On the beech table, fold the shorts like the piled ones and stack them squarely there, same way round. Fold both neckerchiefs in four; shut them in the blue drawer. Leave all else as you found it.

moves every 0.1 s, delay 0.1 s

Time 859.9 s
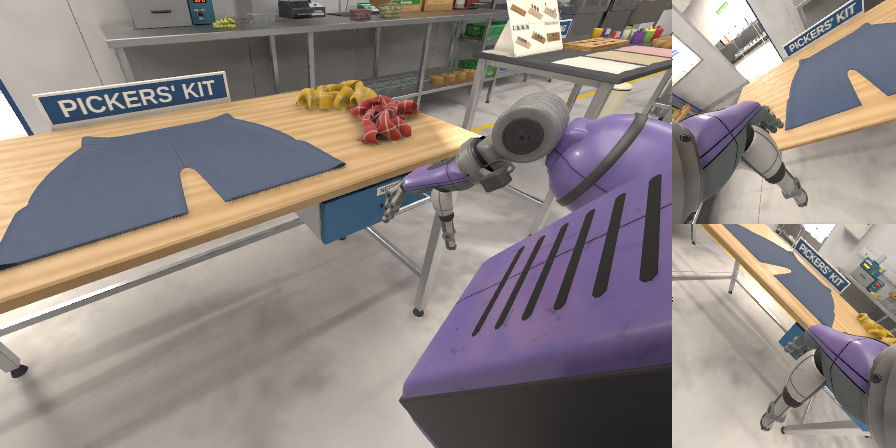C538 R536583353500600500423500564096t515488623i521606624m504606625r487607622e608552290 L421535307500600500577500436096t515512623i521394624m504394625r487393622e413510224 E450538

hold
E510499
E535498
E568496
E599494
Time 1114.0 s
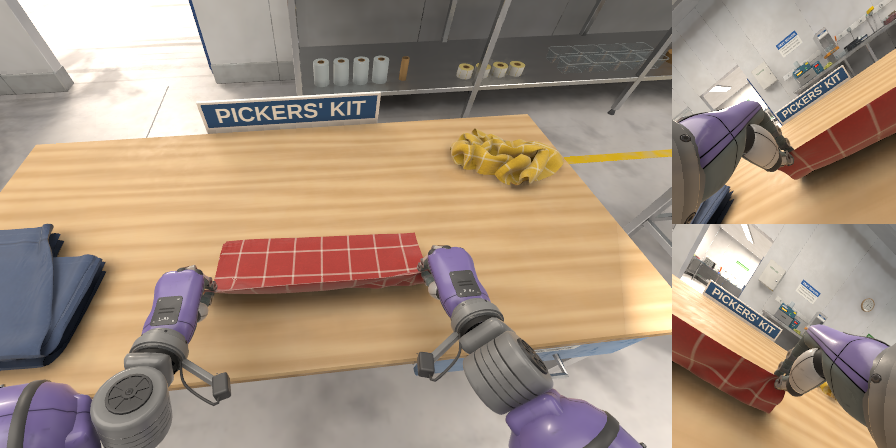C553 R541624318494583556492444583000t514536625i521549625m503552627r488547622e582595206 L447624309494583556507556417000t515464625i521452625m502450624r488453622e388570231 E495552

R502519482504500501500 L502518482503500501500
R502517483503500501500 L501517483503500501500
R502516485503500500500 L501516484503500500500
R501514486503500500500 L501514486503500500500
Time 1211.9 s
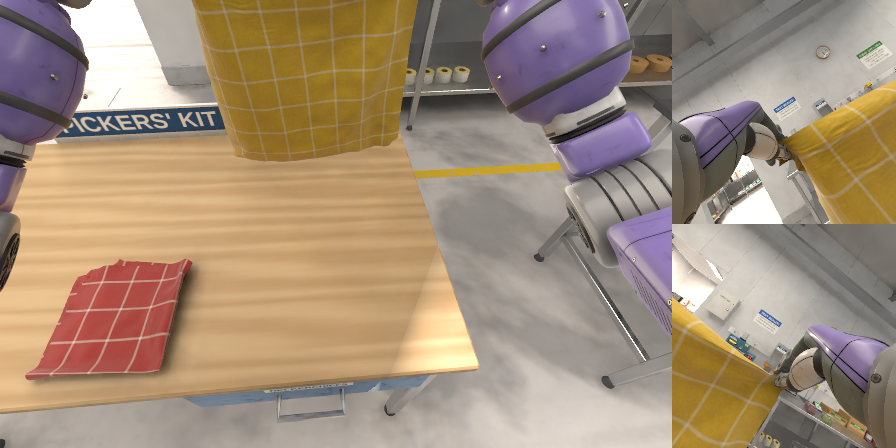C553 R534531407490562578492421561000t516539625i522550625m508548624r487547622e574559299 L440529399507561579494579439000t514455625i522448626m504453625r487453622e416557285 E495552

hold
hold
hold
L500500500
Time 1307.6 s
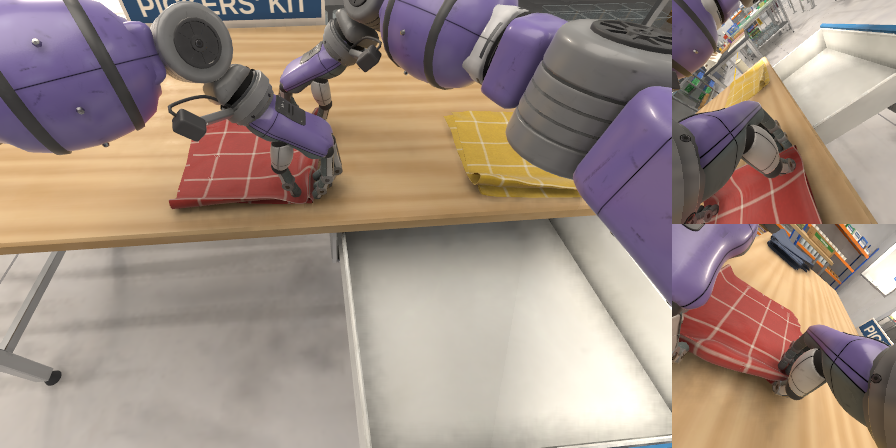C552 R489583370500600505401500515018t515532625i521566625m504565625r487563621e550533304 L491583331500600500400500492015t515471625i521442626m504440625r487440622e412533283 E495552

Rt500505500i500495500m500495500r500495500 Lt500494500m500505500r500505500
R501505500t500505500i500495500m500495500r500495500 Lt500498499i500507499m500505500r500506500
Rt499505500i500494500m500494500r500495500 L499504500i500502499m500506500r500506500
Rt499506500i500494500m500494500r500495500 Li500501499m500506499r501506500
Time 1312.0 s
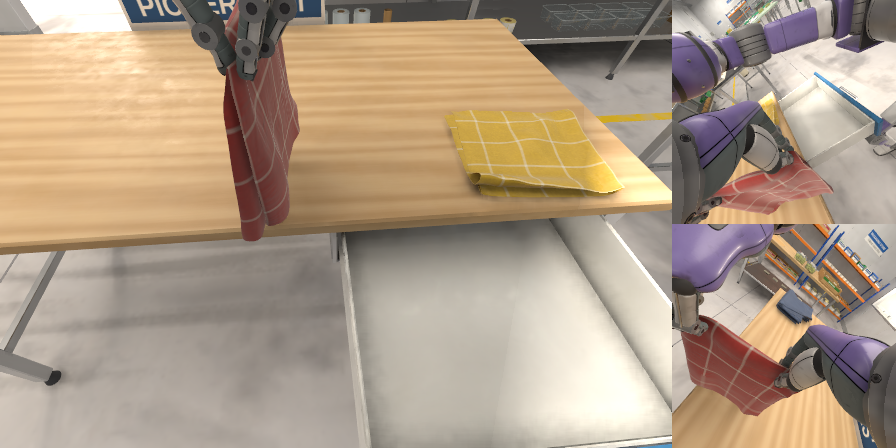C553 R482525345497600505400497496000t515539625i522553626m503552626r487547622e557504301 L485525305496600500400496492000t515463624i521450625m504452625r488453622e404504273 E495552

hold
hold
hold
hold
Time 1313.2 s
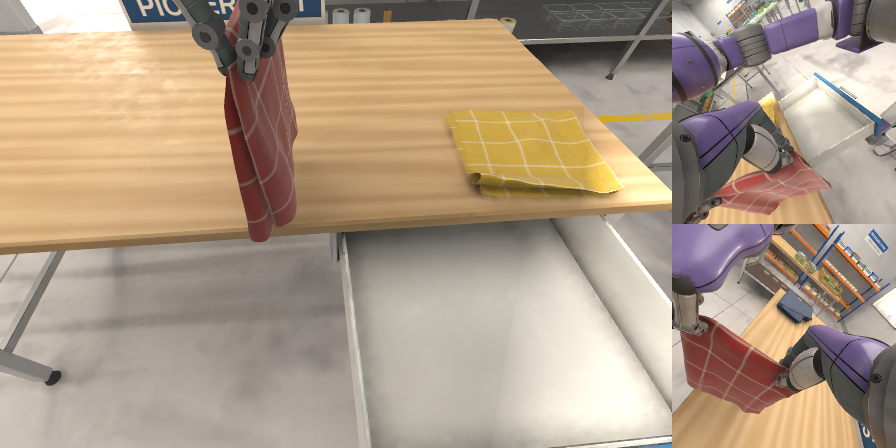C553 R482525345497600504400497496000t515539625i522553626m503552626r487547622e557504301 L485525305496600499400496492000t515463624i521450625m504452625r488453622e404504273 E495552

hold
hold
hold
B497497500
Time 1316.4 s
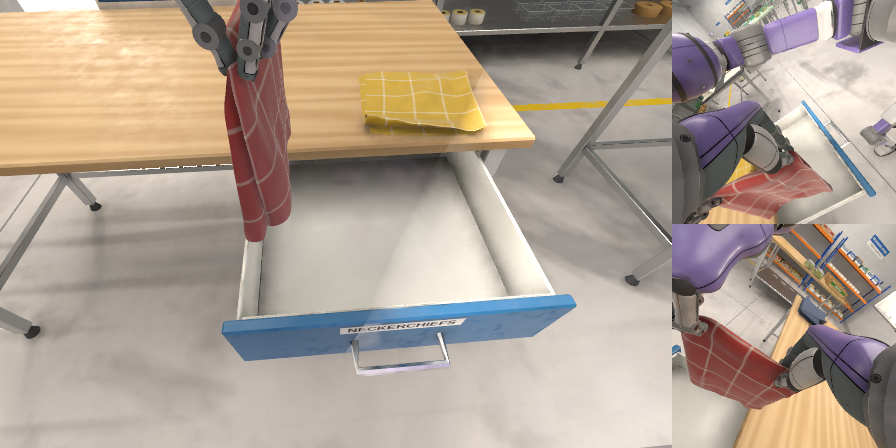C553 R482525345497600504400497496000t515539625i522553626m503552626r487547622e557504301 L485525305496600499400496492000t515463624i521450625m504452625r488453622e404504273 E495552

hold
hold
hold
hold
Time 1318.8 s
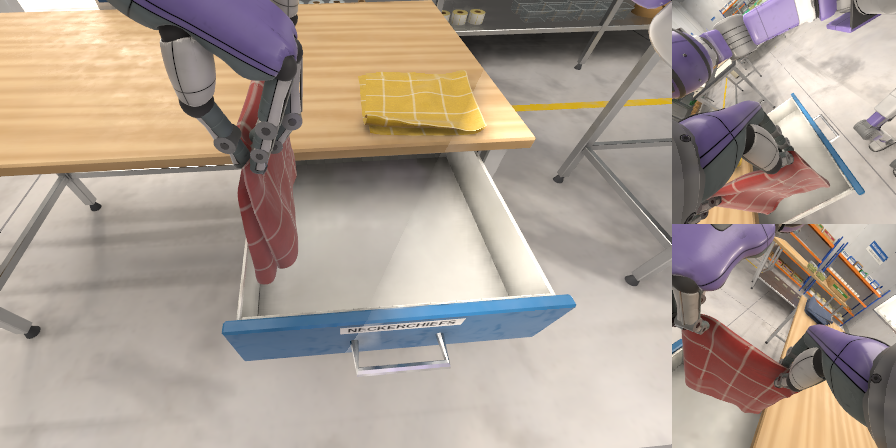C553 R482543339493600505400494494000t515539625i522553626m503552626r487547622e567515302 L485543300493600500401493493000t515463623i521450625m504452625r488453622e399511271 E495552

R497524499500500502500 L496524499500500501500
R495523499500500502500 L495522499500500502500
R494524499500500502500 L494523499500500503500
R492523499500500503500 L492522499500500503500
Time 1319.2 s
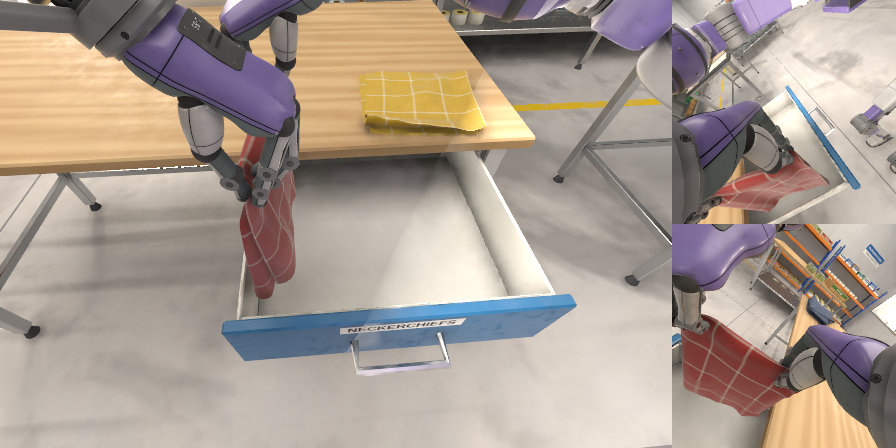C553 R480553339491599505401491494000t515539625i522553626m503552626r487547622e569520302 L483553299491600499401491493000t515463623i521450625m504452625r488453622e397515270 E495552

R490522499500500503500 L490522499500500503500
R492520499500500503500 L492521500500500503500e495505496
R495519499500500503500 L496519500500500503500
R504516501500500503500e507509498 L504515500500500503500
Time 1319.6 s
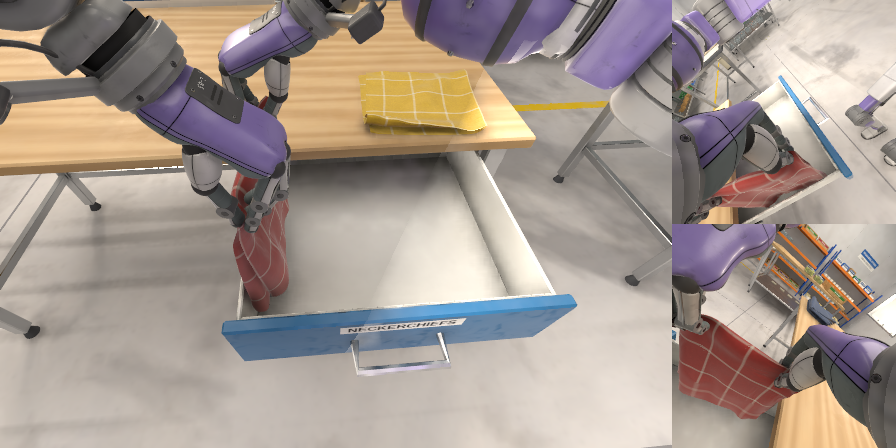C553 R476562338486599504401487494000t515539626i522553626m503552626r487547622e569527302 L479562299487599499401487492000t515463623i521450625m504452625r488453622e396518269 E495552

R513513502500500503500 L512514500499500503500
R520512502500500503500 L519513501500500503500
R524512501499500503500 L524511502500500503500
R525511502499500503500 L526511502500500502500
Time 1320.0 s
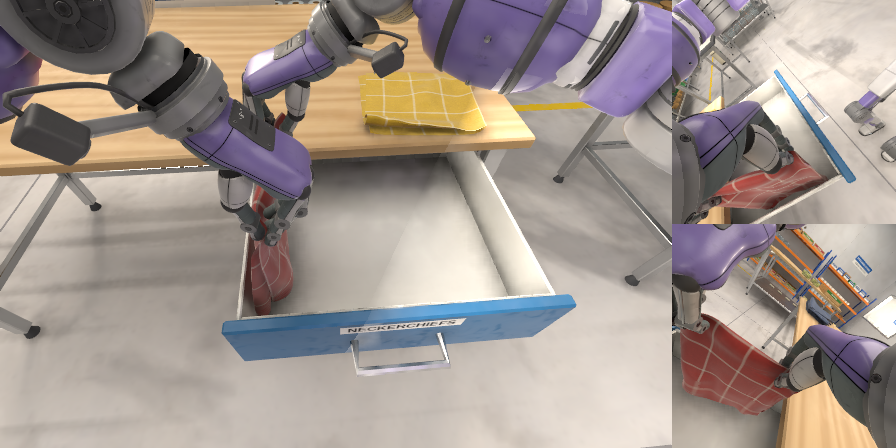C553 R481567339483598505402483494000t515539626i522553626m503552626r487547622e573531301 L483567299483598499402483493000t515463623i521450625m504452625r488453622e400519273 E495552

R525512502500500502500 L526512502500500502500
R523513501500500502500 L523513502500500502500
R521513502500500503500 L520514502500500503500
R519514502e514508492 L519514501e520500513
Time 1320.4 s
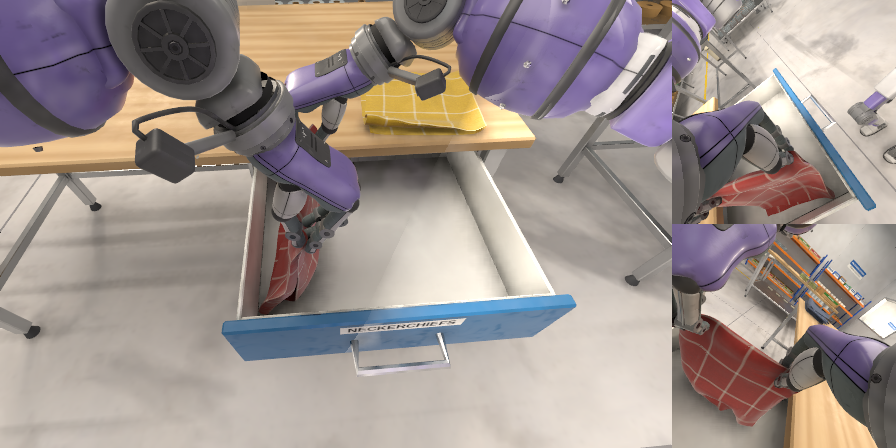C553 R492573340479598504402479495000t515539626i522553626m503552626r487547622e582537297 L495573300479598498403479493000t515462623i521450626m504452625r488453622e409520281 E495552

R518515501500500502500e513507492 L518515501500500502500
R517515501499500502500 L517514501500500502500
R516515501499500502500 L516514501500500502500
R514513501500500502500 L514513501500500502500
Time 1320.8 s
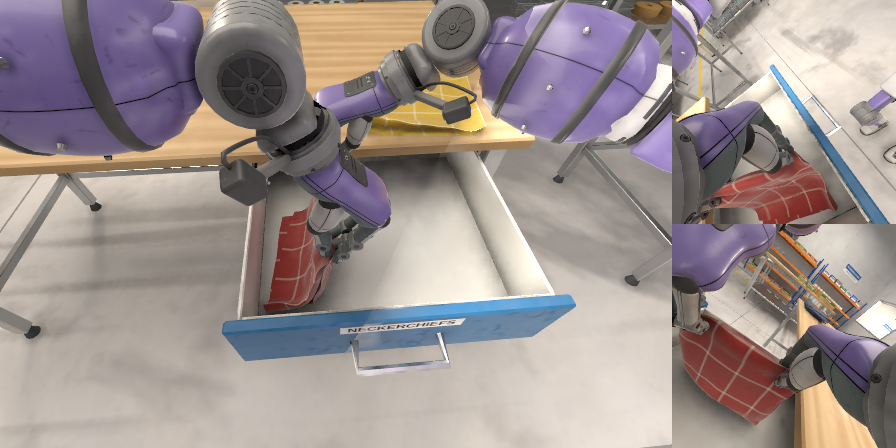C553 R499579340475597504403476495000t515539626i522553626m503552626r487547622e587541293 L502579301475597498403475493000t515462623i521450626m504452625r488453622e417521286 E495552

R512511501 L512512501
R510511501500500501500 L510510501500500501500
R509509501500500501500 L508509500
R507507500 L507507500500500501500
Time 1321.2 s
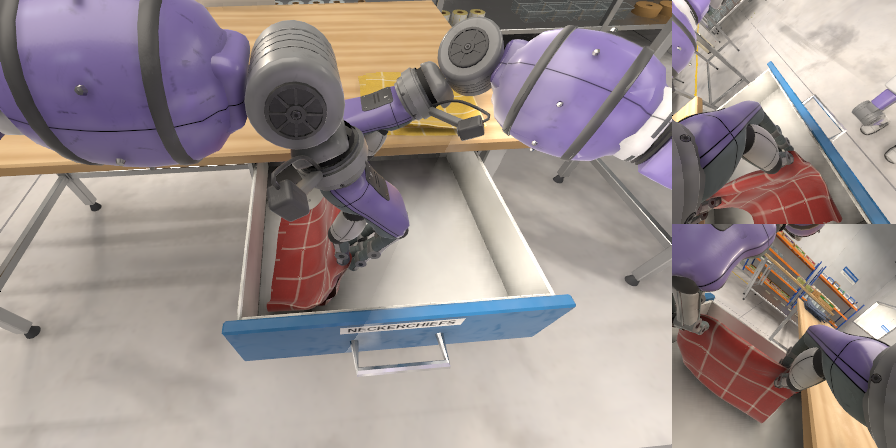C553 R504584341473596504404474495000t515539626i522553626m503552626r487547622e591544291 L507584301473596498404473493000t515462623i521450626m504452625r488453622e423523289 E495552

R505505500500500501500 L505505500
L503503500
hold
hold
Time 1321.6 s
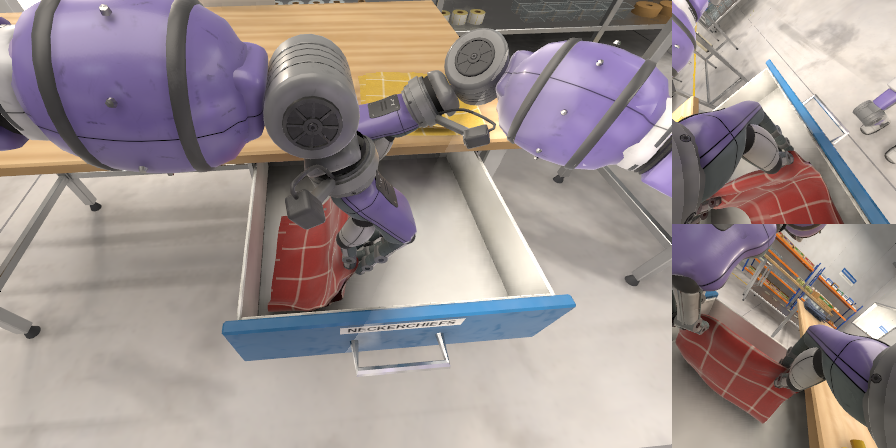C553 R506586341472596504404472495000t515539626i522553626m503552626r487547622e592546289 L509586301472596498404472493000t515462623i521450626m504452625r488453622e426525291 E495552

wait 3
R504504501 L503504501
R508509501500500501500 L508509501500500501500
R514515501500500502500 L513515501500500502500
R517519501500500502500 L517519501500500502500
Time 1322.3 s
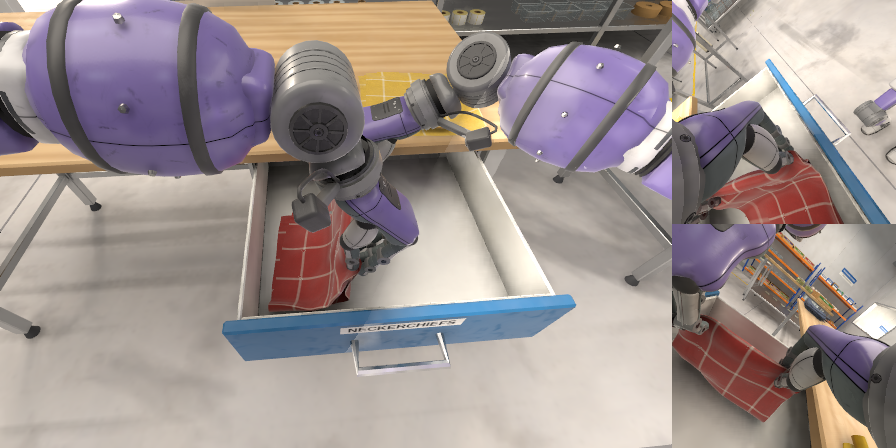C553 R507588341472596504404472495000t515539626i522553626m503552626r487547622e592547289 L510588301472596498404472493000t515462623i521450626m504452625r488453622e428526291 E495552

R519522501500500502500 L518522501500500502500
R519522502500500502500e506508493 L519522501500500502500
R519522502500500502500 L519522501500500502500e523508505
R518522502500500502500 L518522501
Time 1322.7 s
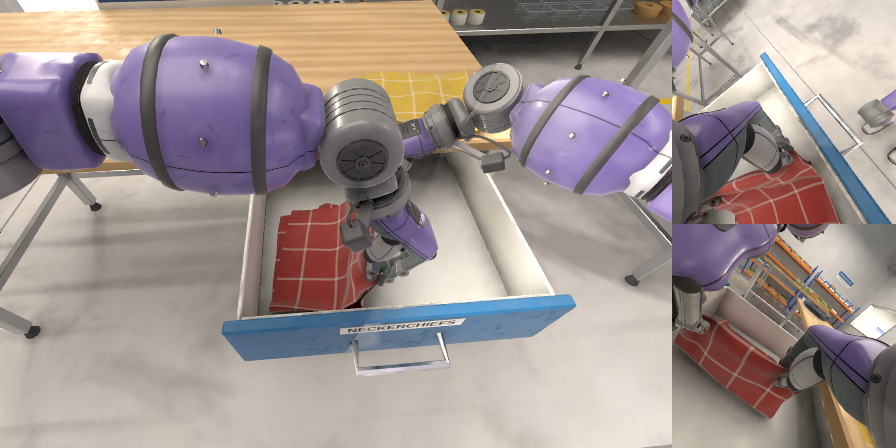C553 R515596341469595504405469495000t515539626i522553626m503552626r487547622e595551285 L518596302469595497405469493000t515462623i521450626m504452625r488453622e437530294 E495552

R517523501 L518522502501500502500
R518523501500500502500 L518523501
R518522501500500502500 L517522501500500502500
R517523501500500502500 L516522501
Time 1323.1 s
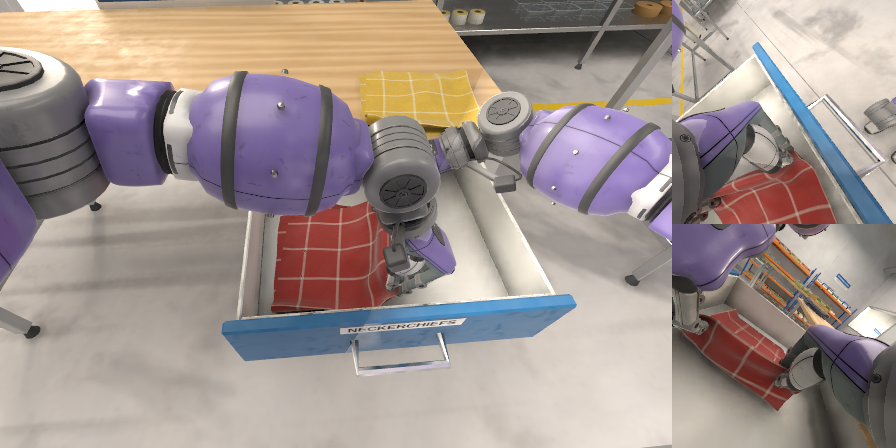C553 R522605342466594504406466495000t515539626i522553626m503552626r487547622e596555282 L525605302466594498406466493000t515462623i521450626m504452625r488453622e447535295 E495552

R513518501 L513518501500500501500
R509513501 L510513501
R505506501 L505506501
hold
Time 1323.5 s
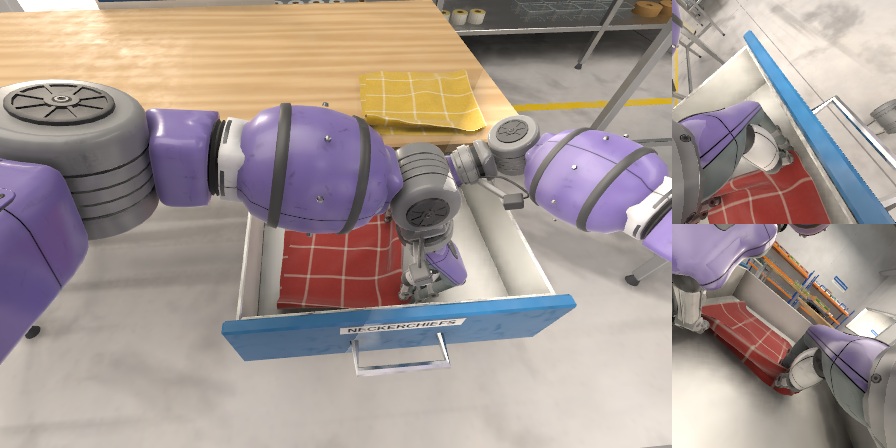C553 R528613342464593504407465495000t515539626i522553626m503552626r487547622e596559281 L530613303465593497407464493000t515462623i521450626m504452625r488453622e454540295 E495552

hold
hold
R500500500500500501500t505540479i498479489m502490494r500502500 L500500500500500501500t505467483i497523489m501509495r500498500
Rt502521490i499492495m501499497r500508500 Lt502483493i499508496m500498498r499491501
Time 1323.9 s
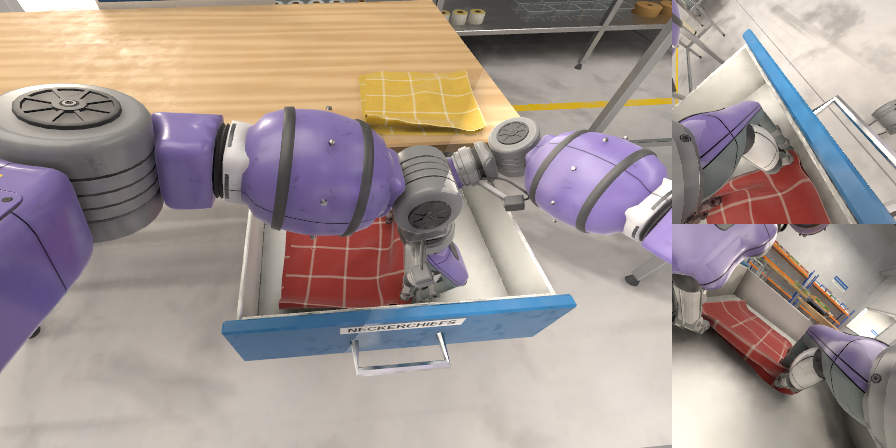C553 R528614342464593504407465495000t515539626i522553626m503552626r487547622e596559281 L531613303465594497407465493000t515462623i521450626m504452625r488453622e455540295 E495552

Rt500497498i500509500m501510499r499517500 Lt500503499i500489500m501487500r500485501
Rt500488499i500512500m500513500r500514500 Lt500510501i500484501m500485501r500481501
Rt500485500i500512500m500512501r501508499 Lt500514502i499482500m501484501r500489499
Rt500489501i500507500m500506501r501506500 Lt500510501i499491499m501492500r500495499
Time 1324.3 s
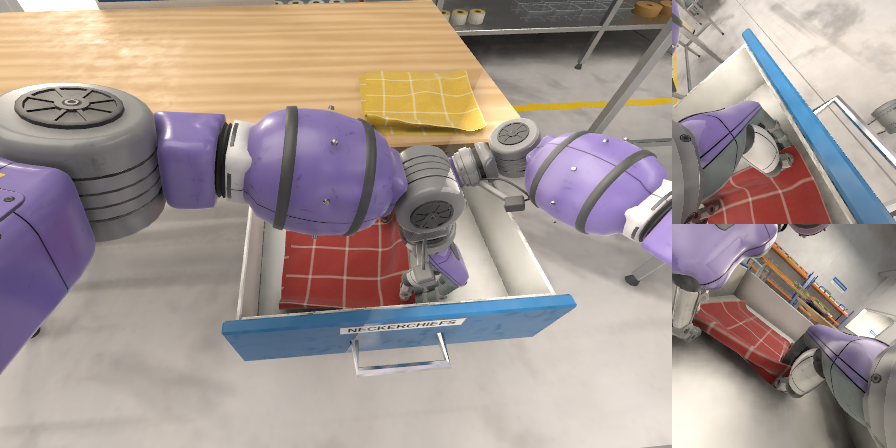C553 R528614342464593504407464495014t515534624i521563626m504563625r487562622e596559281 L531613303464593497407464493014t515467623i521438626m503439625r487436623e455540295 E495552

Rt500496500i500502500 Lt500503501i500498499m501497500
Li500502500
Ri500499500m500499500 Lt500499500
Li500501500
hold
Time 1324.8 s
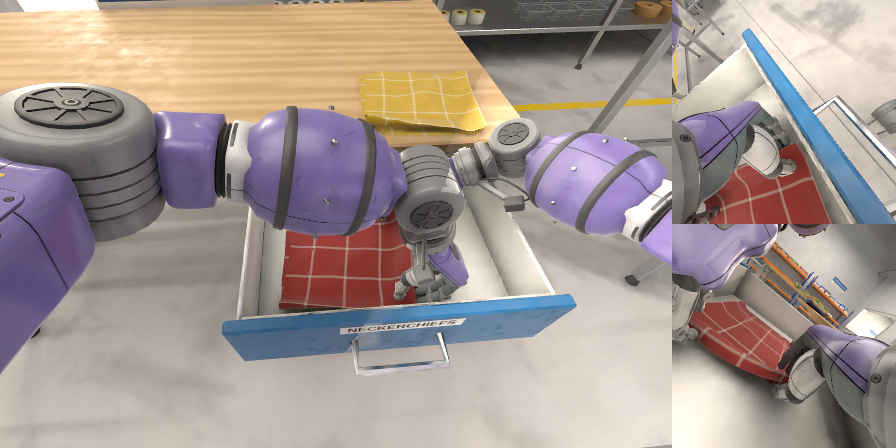C553 R528614342464593504407464495025t515527624i521567626m504567626r488567622e596559281 L531613303464593497407464493025t515473625i521433626m504433625r487434622e455540295 E495552

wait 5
R505498500500500499500 L505498500500500499500
R510496501 L511496500
R514492501500500498500e507490500 L515492501500500498500e509508498
R515488501 L515488501e507512497
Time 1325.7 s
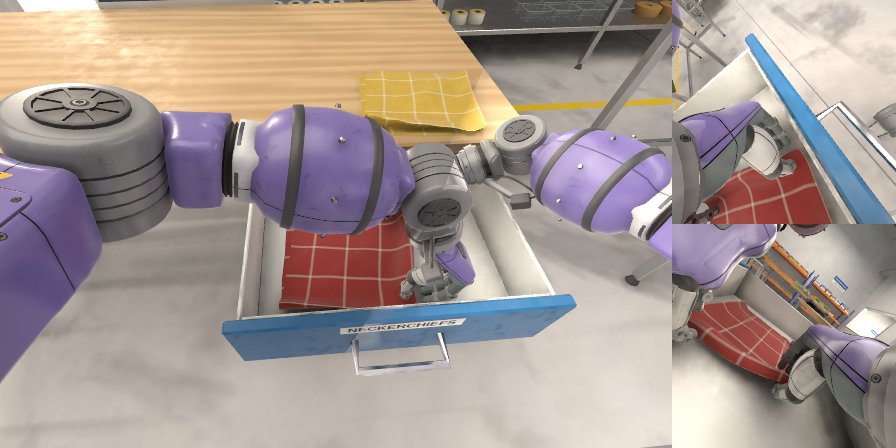C553 R531612343465593504407465495024t515527624i521566625m504566626r488567622e597559280 L534612303465594497407465494024t515473624i521434625m504433625r487434622e457540295 E495552

R513481501500500498500 L512482501501500498500e504509498
R509477501500500497500 L509477501501500497500e500505499
R505475501500500497500 L505476501500500497500
R502475500500500497500 L502475500500500497500
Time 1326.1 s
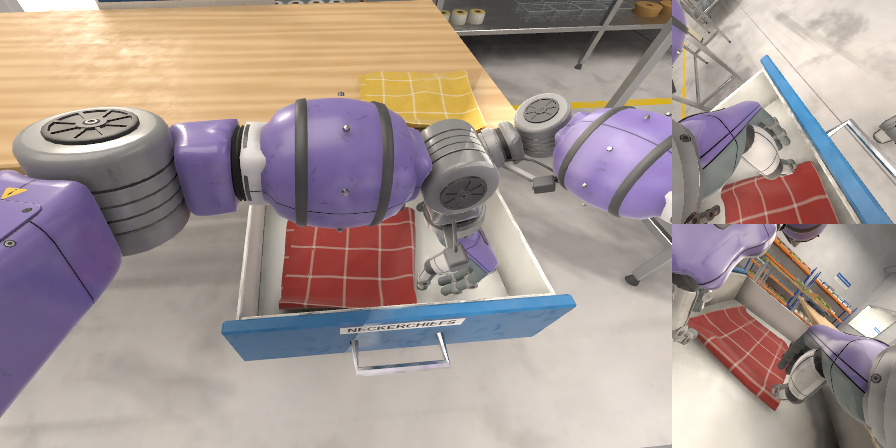C553 R536604343468595504405469495024t515527624i521566625m504566626r488567622e600554280 L539604303468595498405468493024t515473624i521434625m504433625r487434622e458544294 E495552

R500475500500500497500 L500475500500500497500
R499475500500500497500 L499475500500500497500
R498475500500500497500 L498475500500500497500
R499477500500500497500 L498477500500500497500
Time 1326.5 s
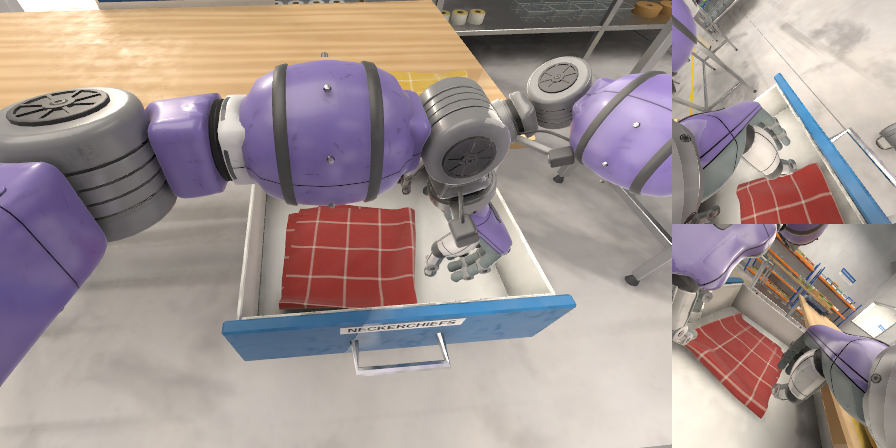C553 R536594343472596504404473495024t515527624i521566625m504566626r488567622e603548280 L539594303473596498404473493024t515473624i521434625m504433625r487434622e456540295 E495552

R499481501 L499481501
R499486500500500498500 L499486501500500498500
R499493500 L500493500
hold
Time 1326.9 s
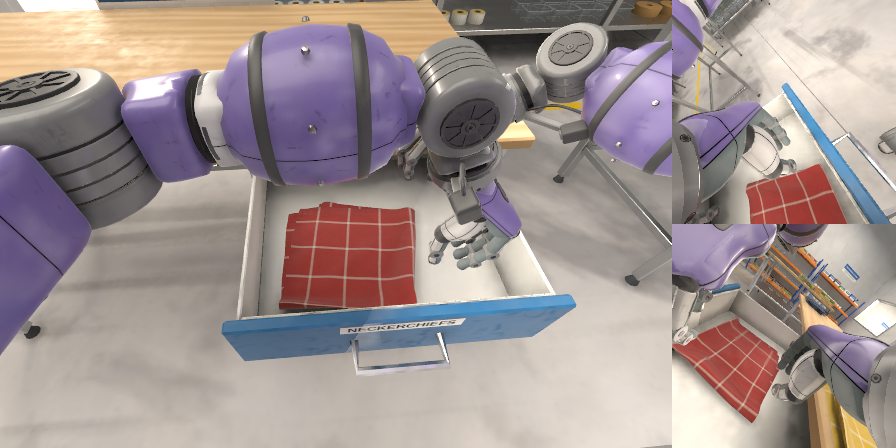C553 R536587343476597504403476495024t515527624i521566625m504566626r488567622e603545281 L538587304476597498403476493024t515473624i521434625m504433625r487434622e454537295 E495552

hold
hold
R499493500t500494501i500506500m500506500r500506500 L499493501t500506500i500494500m500494500r500494500
R499484501500501498500t500492501i500508500m500508500r500508500e501488503 L499484501500500498500
R499473502500502497500t500494500 L498473502501500497500r500495500
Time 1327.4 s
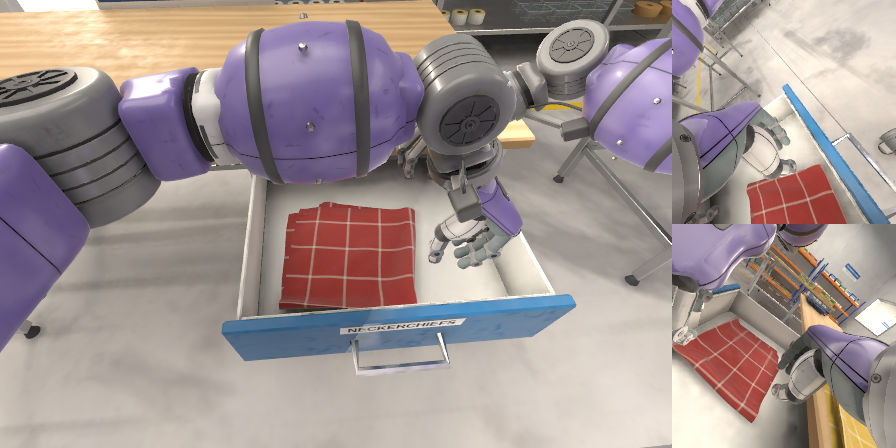C553 R536586343476597504403476495027t515526624i521567625m504567626r488568622e603544281 L539586304476597498403476493026t515474624i521432625m504432625r487432622e453537295 E495552

R498468503500502496500 L497468503500501496500e492484501
R498467505500503495500 L496467506500501495500
R497472507500503495500t500499500 L495471508500501495500
R497477510500504495500 L495477511500502495500
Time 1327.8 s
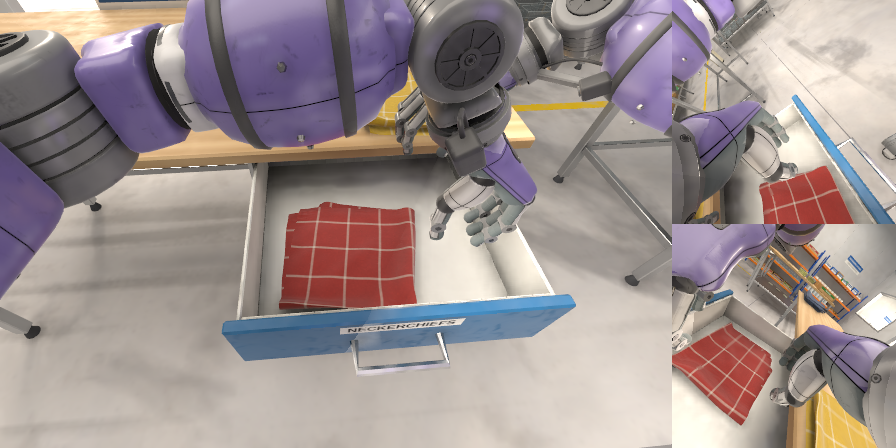C553 R535574345482598505402482498039t515520624i521574625m504574626r488575622e603537283 L538574305482598499402482494035t515478624i521428625m504428625r487427622e450531296 E495552

R497480514500505494500 L494481516500502494500
R496483520499506494500 L492483522500502494500
R494485527499506494500 L490485527500503494500
R494488533500506493500 L489489532500503494500
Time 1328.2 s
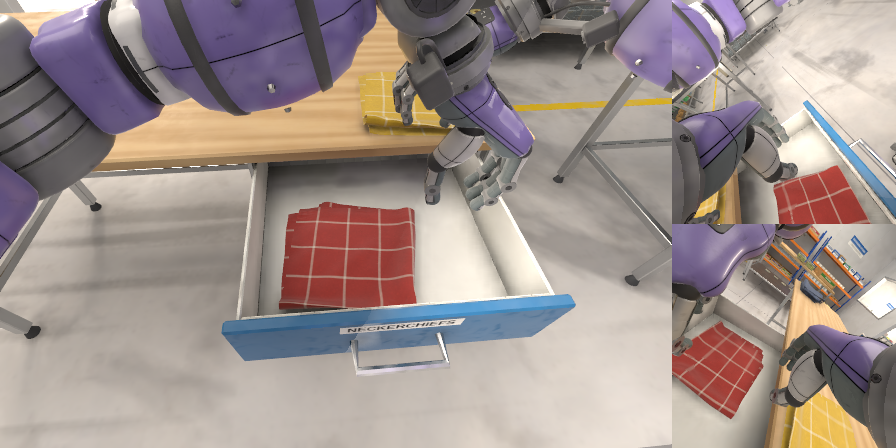C553 R534565351490599505401490505040t515519624i521574625m504574626r488575622e598532288 L535565312490599499401490497036t515478624i521428625m504428625r487427622e446530295 E495552

R494490535500506493500 L489491535500503494500
R494494531500505495500e469487517 L490495531500502495500
R496497523500504497500e476489512 L493498522501501496500
R499499512501502498500 L497499511
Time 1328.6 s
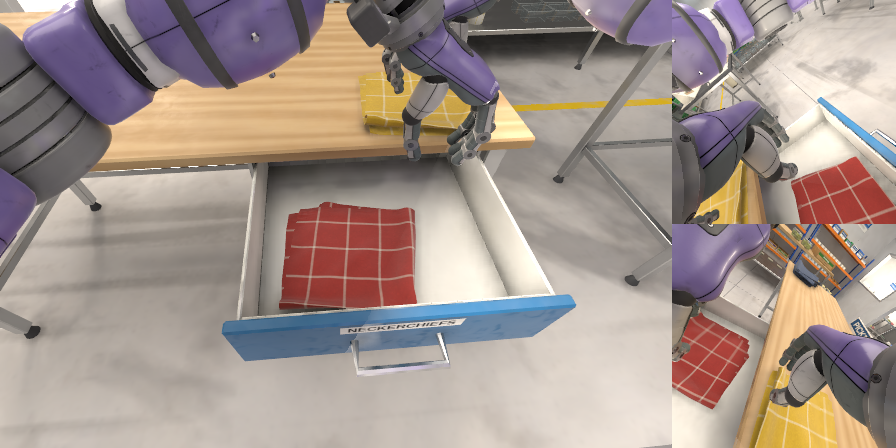C553 R532561364499600504401498513040t515519624i521574625m504574626r488575622e585526296 L531561325498600499400498501036t515478624i521428625m504428625r487427622e445531295 E495552

L499499504
hold
hold
B502499500
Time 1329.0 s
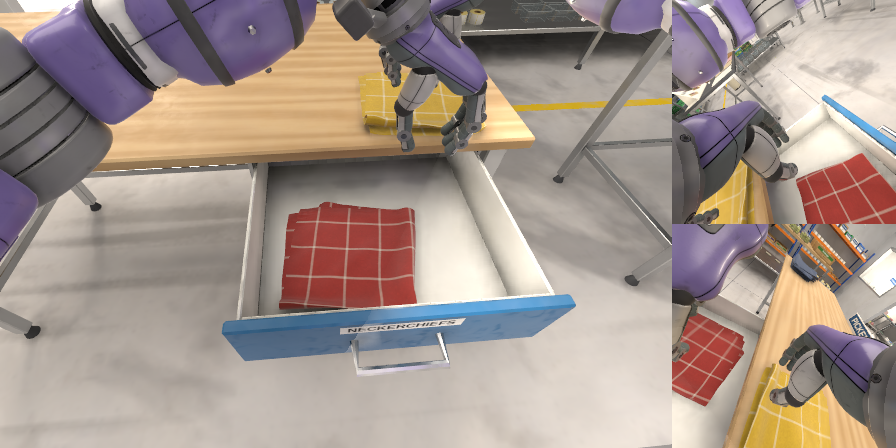C553 R532560367501600505401500515040t515519624i521574625m504574626r488575622e582525298 L530560328500600500400500501036t515478624i521428625m504428625r487427622e445532295 E495552

B507494500
B513488500
B520481500
B526475500
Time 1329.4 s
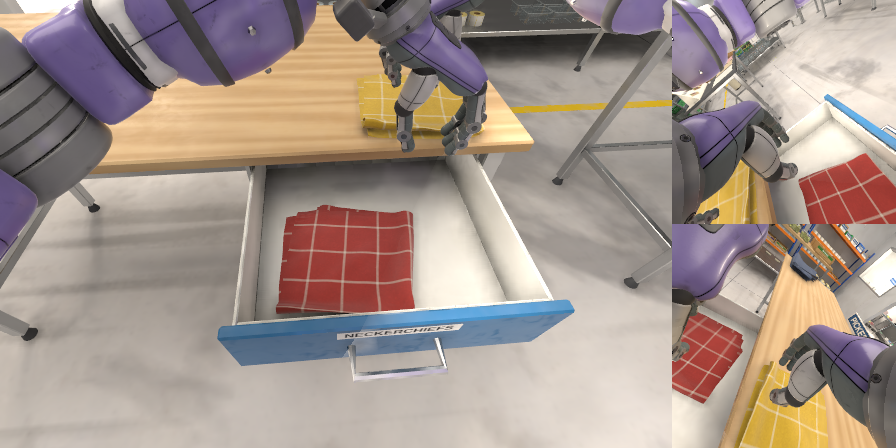C552 R532560367501600505401500515040t515519624i521574625m504574626r488575622e582525298 L530560328500600500400500501036t515478624i521428625m504428625r487427622e445532296 E495552

B532470501
B535467501
B538465501
R500501501 B538464500
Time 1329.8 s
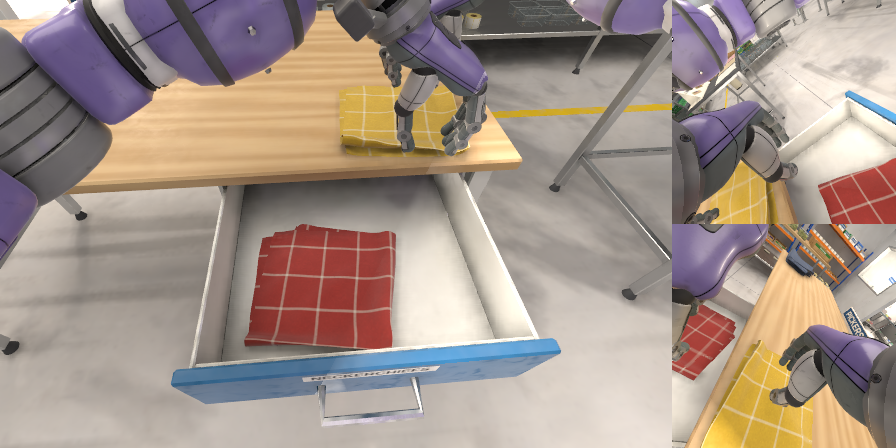C552 R532560367501600505401500515040t515519624i521574625m504574626r488575622e582525298 L530560328500600500400500501036t515478624i521428625m504428625r487427622e445532295 E495552

B538464500
B535467500
B533470501
B527475501
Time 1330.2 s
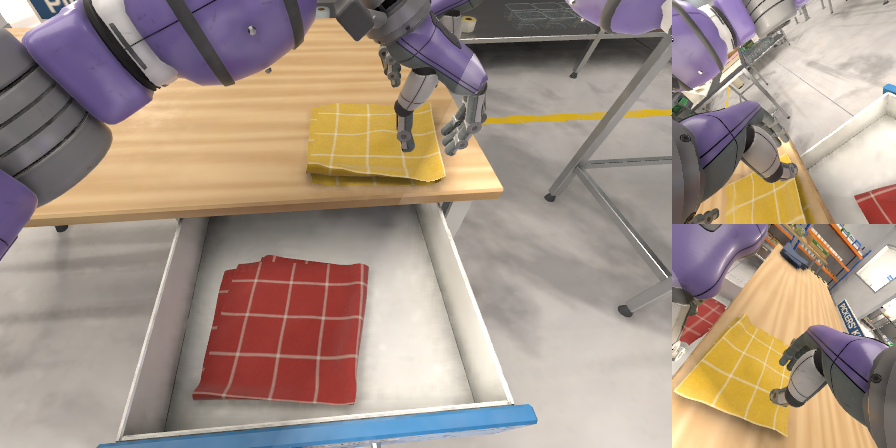C553 R532561367501600505401500515040t515519624i521574625m504574626r488575622e582525298 L530561328500600500400500501036t515478624i521428625m504428625r487427622e445532295 E495552

B522480500
B515486500
B508492500
hold
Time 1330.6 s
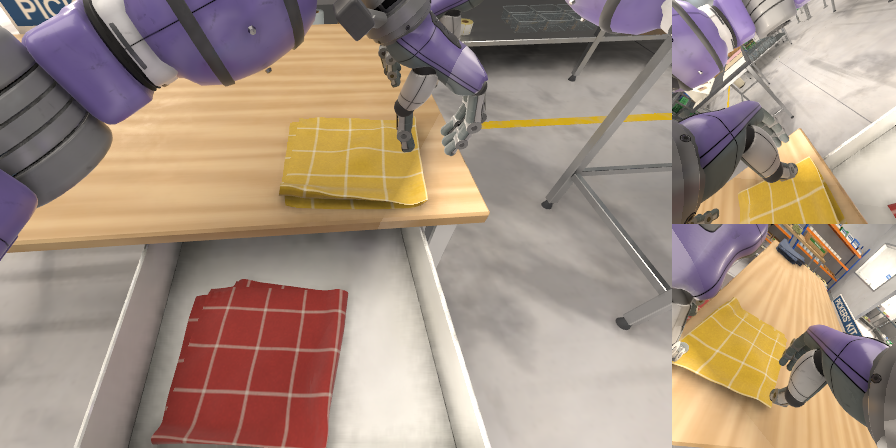C553 R531561367501600505401500515040t515519624i521574625m504574626r488575622e582525298 L530561328500600500400500501036t515478624i521428625m504428625r487427622e445532296 E495552

hold
hold
hold
hold
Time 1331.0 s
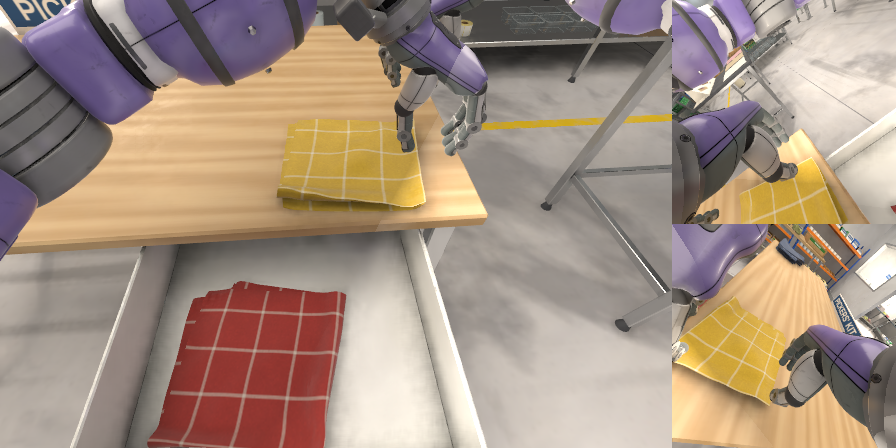C552 R532560367501600505401500515040t515519624i521574625m504574626r488575622e582525298 L530560328500600500400500501036t515478624i521428625m504428625r487427622e445532295 E495552

hold
hold
R501507501 L500507501
R502515501 L501515501
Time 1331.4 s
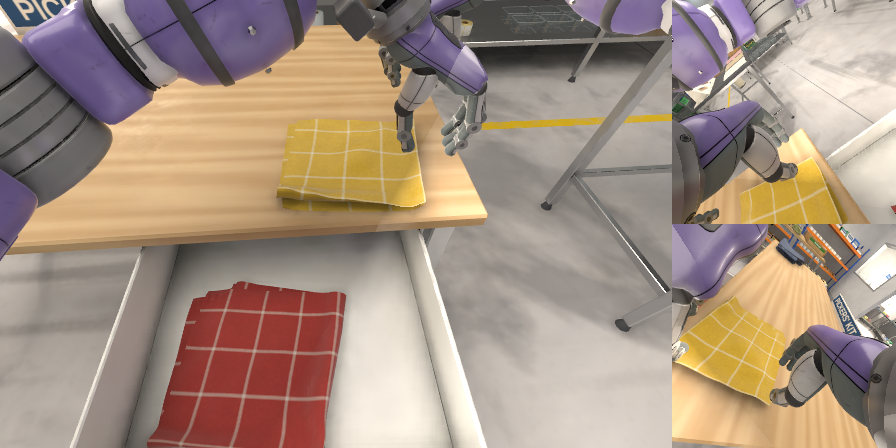C553 R532561367501600505401500515040t515519624i521574625m504574626r488575622e582525298 L530561328500600500400500501036t515478624i521428625m504428625r487427622e445532295 E495552

R502523502 L501523502500501500500
R502526502 L501526502
R502527502 L501527502500501500500
R503527502500501500500 L501527501500501500500
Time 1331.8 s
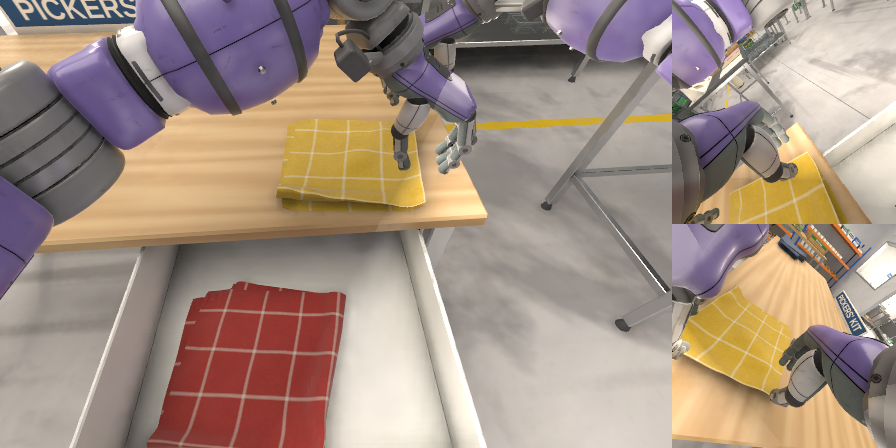C553 R532570368501600505401500515040t515519624i521574625m504574626r488575622e582529297 L531570329500600500400500502036t515478624i521428625m504428625r487427622e445537295 E495552

R503523502 L501524501500501500500
R502518502 L500519502
R501511501 L500510501
hold
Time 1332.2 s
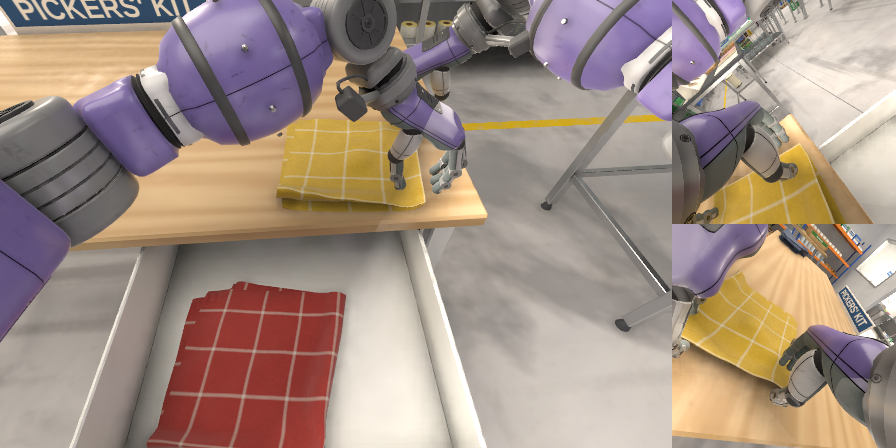C553 R533579369501600505401500516040t515519624i521574625m504574626r488575622e582534297 L531579329500600500400500503036t515478624i521428625m504428625r487427622e446542294 E495552

R500500500
L500500500
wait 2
R500501500 L500501500
R500502500 L500502500
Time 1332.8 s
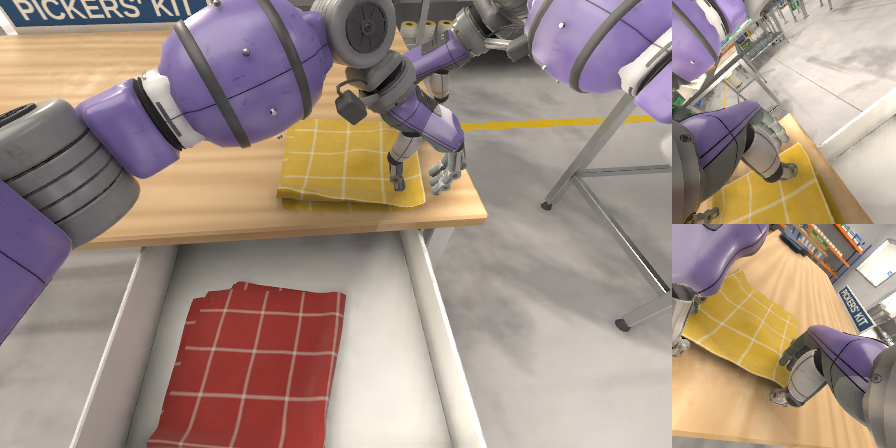C553 R534580369501600505401500516040t515519624i521574625m504574626r488575622e582535297 L531580329500600500400500503036t515478624i521428625m504428625r487427622e446543294 E495552

R500503500 L500503500
R500504500 L500504500
R500504501 L500504500
R500503501 L500503500
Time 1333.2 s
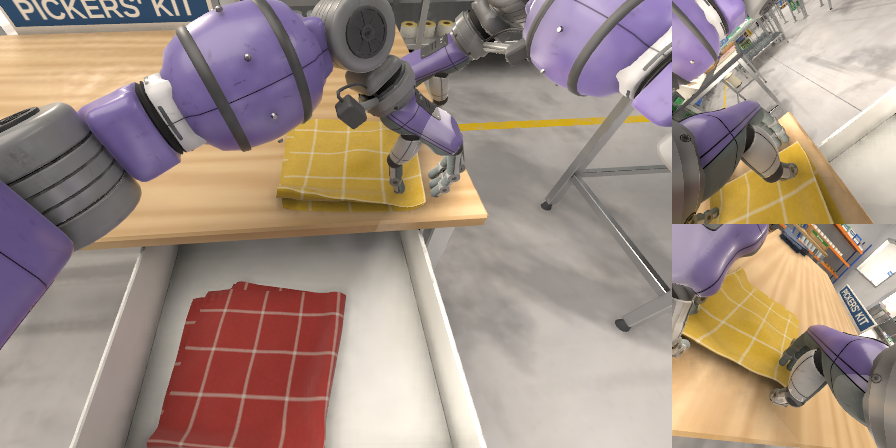C553 R534581369501600505401500516040t515519624i521574625m504574626r488575622e582535297 L531581329500600500400500503036t515478624i521428625m504428625r487427622e446543294 E495552

R500503500 L500503500
R500503500 L500503500
R500504500 L500504500
R500504500 L500503500
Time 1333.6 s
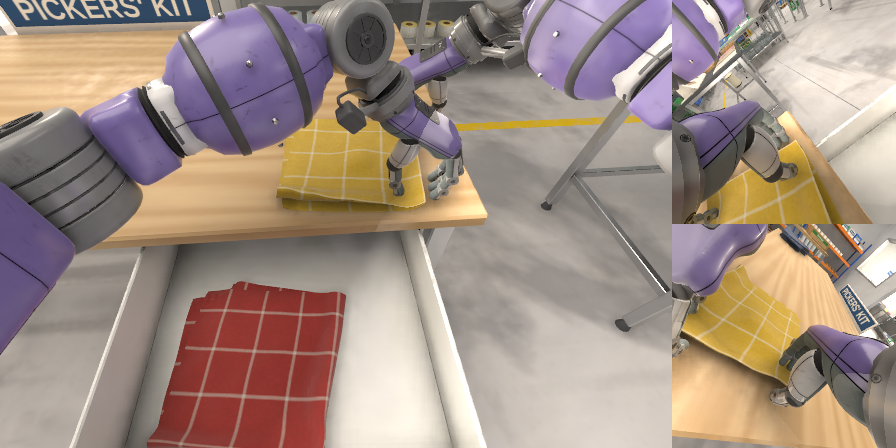C553 R534582369501600505401500516040t515519624i521574625m504574626r488575622e581536297 L531582329500600500400500503036t515478624i521428625m504428625r487427622e446544293 E495552

R500504500 L500503500
R501504500 L500503500
L499504500
R501504500 L499504500
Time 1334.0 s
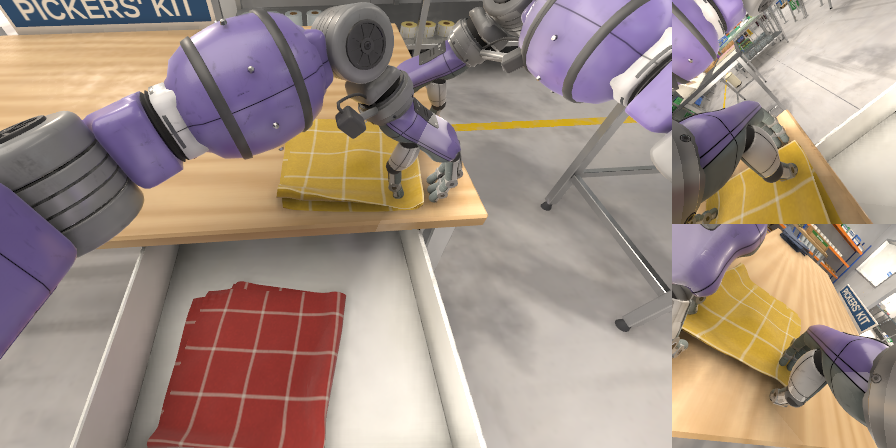C552 R533583369500600506401500516040t515519624i521574625m504574625r488575622e581537297 L531583329500600500400500503036t515478624i521428625m504428625r487427622e446545293 E495552

Rm500501500 L500504500
Ri500501500
R501505500 Lt500501501
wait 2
Rt500505500i500496500m500495500r500495500 Lt500495500i500505500m500505500r500505500
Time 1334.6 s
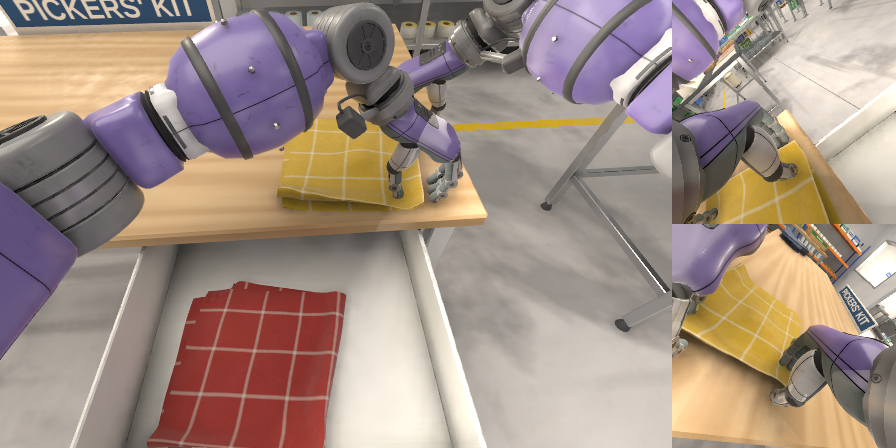C552 R533583369500600506401499516040t515519624i521574625m504574625r488575622e581537297 L531583330500600501400500503036t515478625i521428625m504428625r487427622e446545293 E495552

hold
Rt500505500m500495500r500495500 Lt500494500i500505500m500505500r500505500
Rt500505500i500496500m500495500r500494500 L500504501t500494500i500505500m500505500r500505500
Rt500504500m500495500r500494500 Lt500494500i500505500m500505500r500505500
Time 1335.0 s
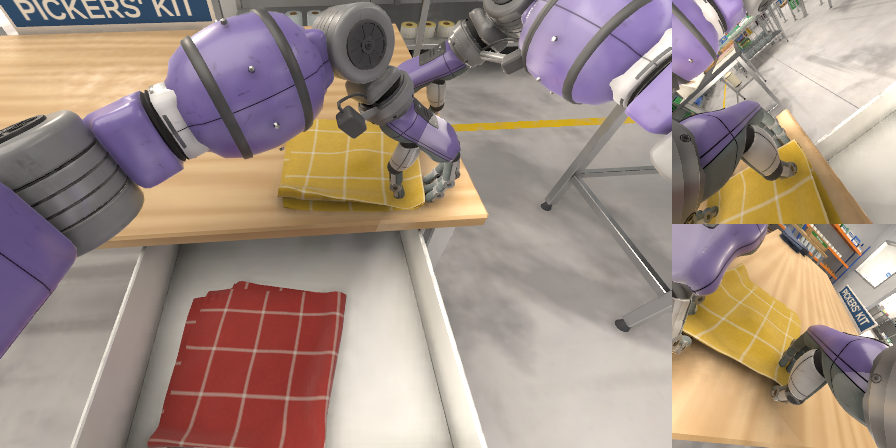C552 R533583369500600506401499516032t515524624i521571625m504570625r488570622e582537297 L531583330500600501400500503029t515477625i521433625m504432625r487432622e446545294 E495552

Rt500504500i500497501m500495500r500494500 Lt500493500i500505500m500505500r500505500
Rt500504500i500497501m500495500r500494500 L501503500t500493499i500505500m500505500r500505500
Rt500505500i500496500m500495500r500494500 Lt500497499i500505500m500505500r500505500
Rt500504500i500494500m500494500r500494500 Li500506500m500505500r500505500
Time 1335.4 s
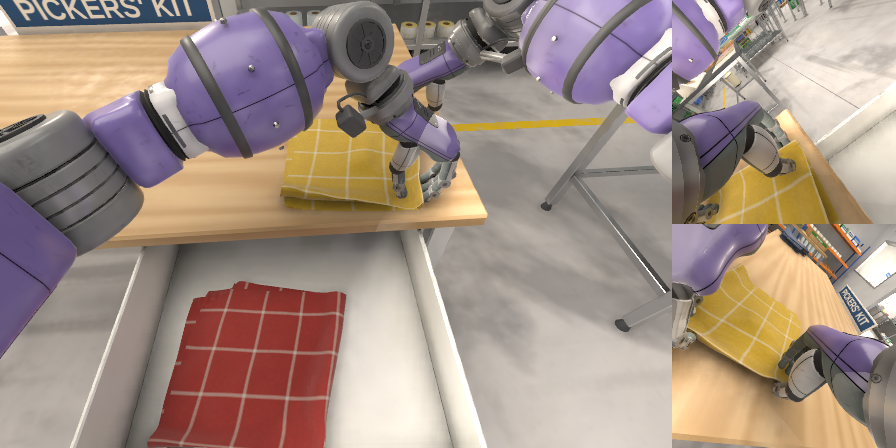C552 R533583369500600506401499516022t515529625i521568626m504564626r488561622e581537297 L531583330499600501400499503016t514471625i521440626m504439626r487439622e446545294 E495552

Rt500505500i500493500m500495500r500494500 Li500506500m500506500r500506500
Rt500505500m500494500r500494500 L500504500i500506500m500506500r500506500
R502505500t500505500i500493500m500494500r500494500 Li500507500m500506500r500506500
Rt500505500i500493500m500494500r500494499 Li500507499m500506499r500506500
